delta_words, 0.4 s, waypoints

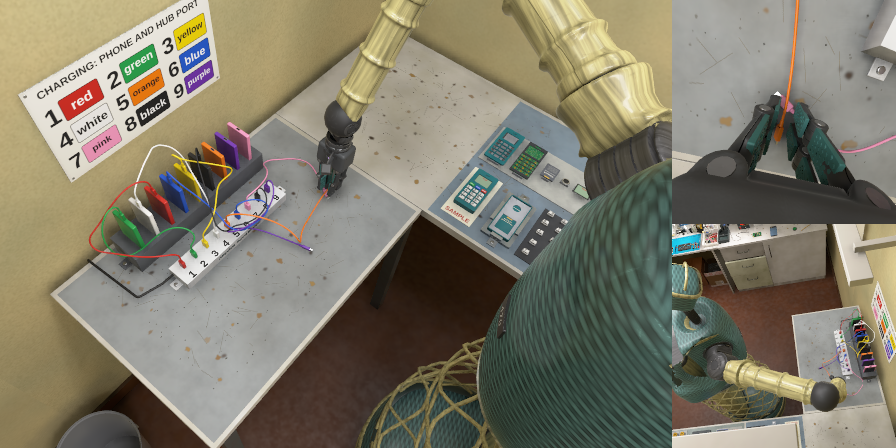R 64 1091 815, -7 100 -7, -79 -1 61, 20. Camera 1117, 6 84 53, 100 -7 0

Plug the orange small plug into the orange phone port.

R left 1 ccw 1 close 13
